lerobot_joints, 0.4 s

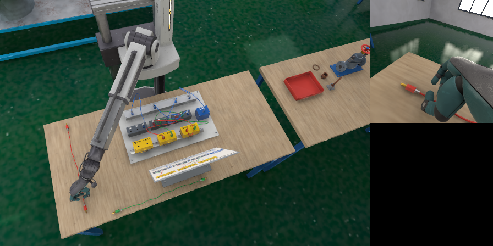R joints 40 74 251 -26 -30 72, 701 -564 837, 45 -3 -89, 7 -100 6, 2, tips 18 32 104, 19 63 105, 6 36 87, -8 31 79, -18 32 70. Torso joints 705. Base. Camera 1048 -226 2276, -38 23 -90, 36 93 9
{"j1.pos": 39.7, "j2.pos": 73.9, "j3.pos": 251.4, "j4.pos": -26.1, "j5.pos": -30.4, "j6.pos": 71.9, "grip.pos": 3, "thumb_x.pos": 17.7, "thumb_y.pos": 32.1, "thumb_z.pos": 104.1, "index_x.pos": 18.6, "index_y.pos": 63.1, "index_z.pos": 104.6, "middle_x.pos": 6.0, "middle_y.pos": 36.0, "middle_z.pos": 87.0, "ring_x.pos": -8.3, "ring_y.pos": 31.2, "ring_z.pos": 78.6, "little_x.pos": -17.8, "little_y.pos": 32.0, "little_z.pos": 70.1, "t1.pos": 705.1, "forward.pos": 0.0, "left.pos": 0.0, "turn_left.pos": 0.0}

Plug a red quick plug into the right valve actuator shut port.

{"j1.pos": 39.7, "j2.pos": 74.1, "j3.pos": 260.3, "j4.pos": -24.0, "j5.pos": -33.2, "j6.pos": 73.4, "grip.pos": 3, "thumb_x.pos": 17.7, "thumb_y.pos": 32.2, "thumb_z.pos": 103.8, "index_x.pos": 18.5, "index_y.pos": 63.1, "index_z.pos": 104.7, "middle_x.pos": 5.8, "middle_y.pos": 36.2, "middle_z.pos": 86.4, "ring_x.pos": -8.8, "ring_y.pos": 31.1, "ring_z.pos": 77.5, "little_x.pos": -17.9, "little_y.pos": 32.6, "little_z.pos": 70.0, "t1.pos": 705.1, "forward.pos": 0.1, "left.pos": -0.1, "turn_left.pos": 0.0}
